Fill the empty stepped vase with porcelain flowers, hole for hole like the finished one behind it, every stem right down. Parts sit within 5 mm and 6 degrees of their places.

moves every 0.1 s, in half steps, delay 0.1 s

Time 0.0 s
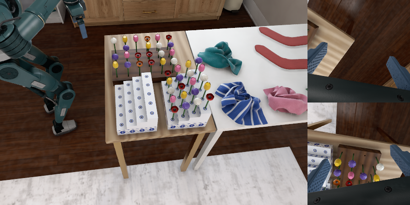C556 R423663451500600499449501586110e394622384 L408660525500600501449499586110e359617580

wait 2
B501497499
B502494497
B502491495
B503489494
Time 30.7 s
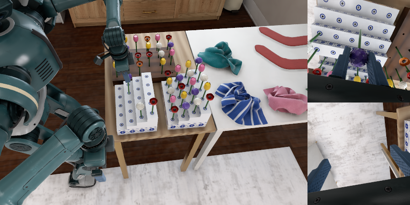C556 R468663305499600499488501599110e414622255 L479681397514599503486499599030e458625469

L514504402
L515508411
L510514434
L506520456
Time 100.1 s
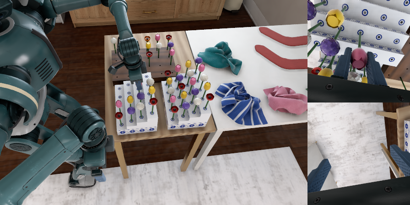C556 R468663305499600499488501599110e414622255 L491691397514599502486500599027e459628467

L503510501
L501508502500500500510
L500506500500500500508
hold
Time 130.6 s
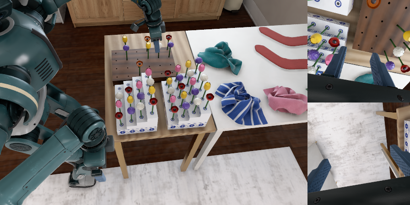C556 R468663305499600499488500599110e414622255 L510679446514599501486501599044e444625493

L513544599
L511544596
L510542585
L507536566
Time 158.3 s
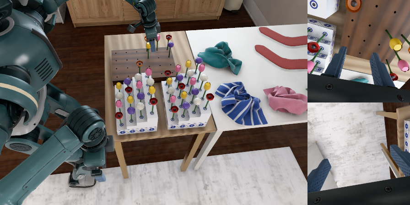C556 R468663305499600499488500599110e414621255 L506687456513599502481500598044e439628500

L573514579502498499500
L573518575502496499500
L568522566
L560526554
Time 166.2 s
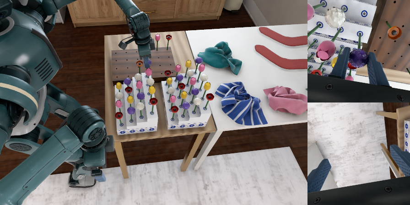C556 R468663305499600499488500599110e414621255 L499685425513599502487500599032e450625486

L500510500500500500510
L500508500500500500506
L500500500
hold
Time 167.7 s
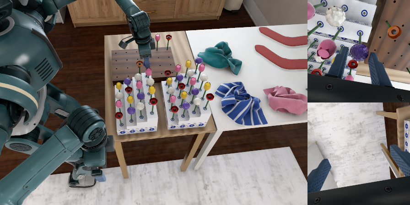C556 R468663305499600499488501599110e414621255 L499682425513599502487500599038e450624486

L497448524
L496466556
L493486587
L495508599
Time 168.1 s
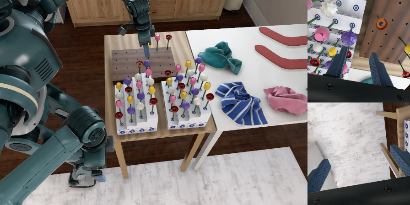C556 R468663305499600499488500599110e414621255 L498673434513599502486500599041e446620490

L500528599
L503542596
L505550592502500499500e456520541
L506554594
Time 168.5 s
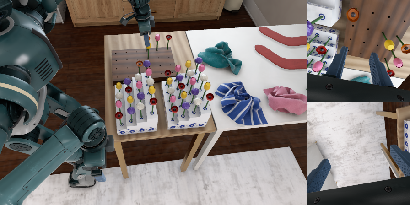C556 R468663305499600499488500599110e414621255 L498679455513599501487500599041e435624502

L507554587
L505554574
L504550559
L503540537
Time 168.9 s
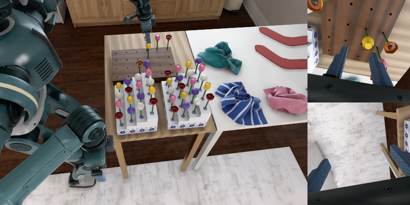C556 R468663305499600499488500599110e414621255 L499691472513599502487500599041e428629509

L502530517
L500516504
hold
hold
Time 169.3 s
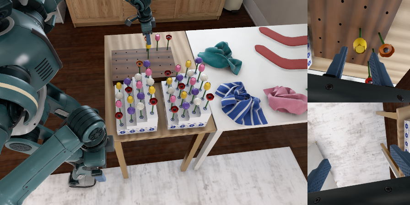C556 R468663305499600499488500599110e414621255 L499696476513599502487500599041e426632510

hold
L501524497499498498500
L501548497
L499554498
L500542500
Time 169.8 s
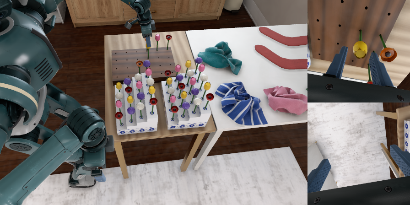C556 R468663305499600499488501599110e414621255 L499702476514599502486500599041e426634510

L500524500
hold
hold
L500500500500500500479
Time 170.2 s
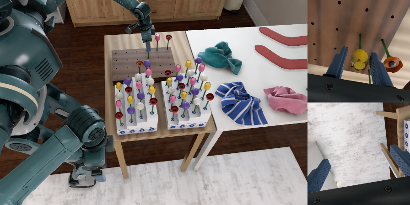C556 R468663305499600499488501599110e414621255 L499707476514599502486500599041e427636509

hold
hold
hold
hold
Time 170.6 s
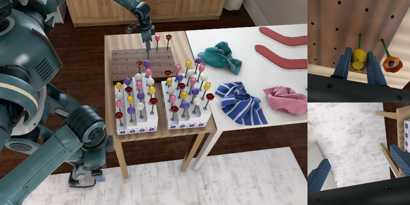C556 R468663305499600499488501599110e414621255 L499707476514599502486500599027e427636509

hold
L500484500500500500492
L500468500
L500460500
L500460500
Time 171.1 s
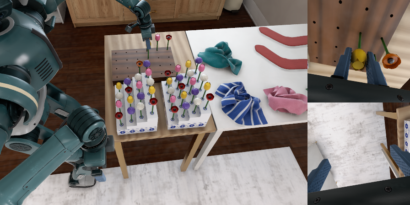C556 R468663305499600499488501599110e414621255 L499704476514599502486500599026e426635510

L500460500e496480502
L497458499e495480503
L493440495e491478505
L485426483e492470502
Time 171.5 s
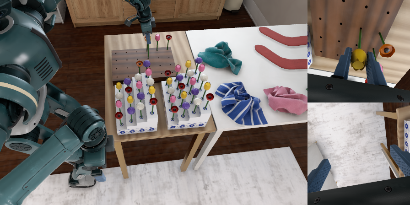C556 R468663305499600499488501599110e414621255 L499695476514599502486500599026e426631510

L466430461e490470503
L445446438
L434470426
L431490419
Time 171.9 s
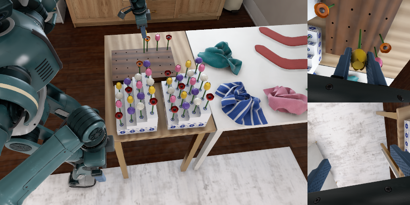C556 R468663305499600499488501599110e414621255 L492681468515599502486500599026e423626511

L440498412
L454498402
L480492397
L507488397
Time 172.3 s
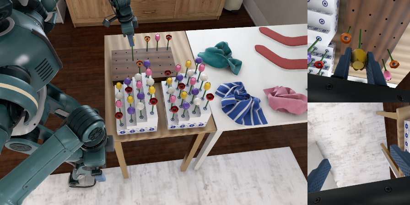C556 R468663305499600499488501599110e414621255 L479679449515599502486500599026e427624508

L531488405e576480429
L541490418e562480434
L536498439
L525508458
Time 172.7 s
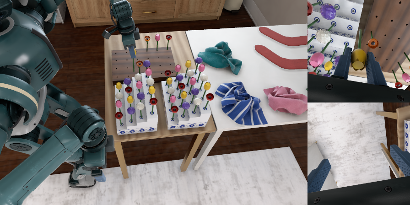C556 R468663305499600499488501599110e414621255 L484677428514599502486500599026e442620494

L512520480
L504526495
L501518502
hold
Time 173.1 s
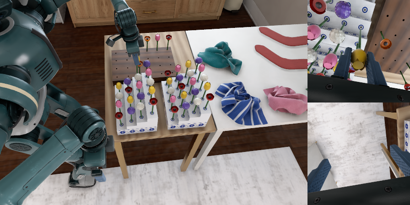C556 R468663305499600499488501599110e414621255 L488680423514599502486500599026e447622489

hold
hold
L499502498
L497506499
L497510499
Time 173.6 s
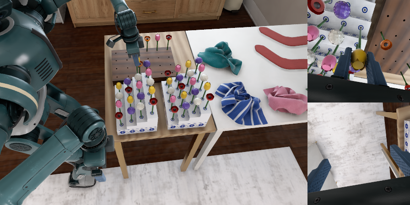C556 R468663305499600499488501599110e414621255 L488681423514599502486500599026e447622489

L499510498
L499512498
L500512500
L500512500
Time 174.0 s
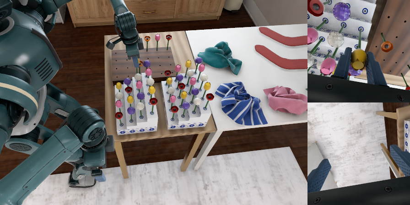C556 R468663305499600499488500599110e414621255 L487683422514599502486500599026e447623489

L500512500
L500512500
L500510500
L501510502
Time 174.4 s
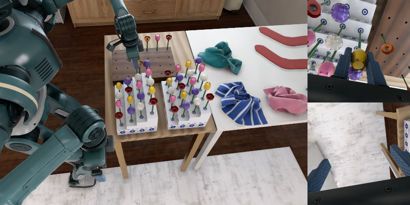C556 R468663305499600499488501599110e414621255 L487686423514599502486500599026e447625489

L503512501
L502512499
L502510499
L500510500
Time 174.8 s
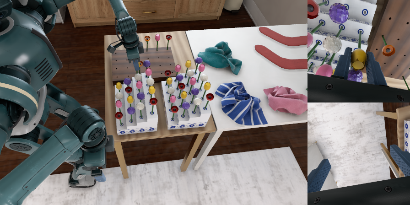C556 R468663305499600499488501599110e414621255 L487688423514599502486500599026e448626489

L501512502
L501512502
L503510501
L502512499
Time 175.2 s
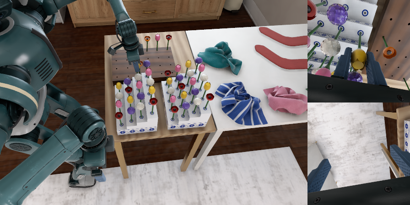C556 R468663305499600499488501599110e414621255 L488691423514599502486500599026e448627489

L500512500500500500510
L500508500500500500508
hold
L500500500
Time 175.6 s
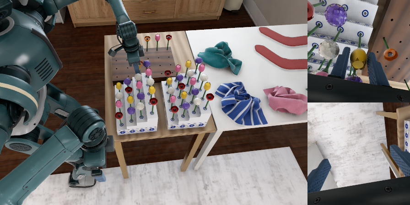C556 R468663305499600499488501599110e414621255 L488693423514599502486500599035e448628489

hold
hold
L500470500
L501442502500500500506
L502428512
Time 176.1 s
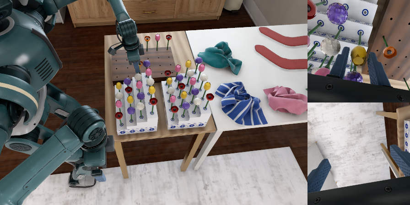C556 R468663305499600499488501599110e414621255 L488689423514599502486500599035e448627489

L507430526500498500500
L515448555
L525472582500496500500
L529494595e460500544
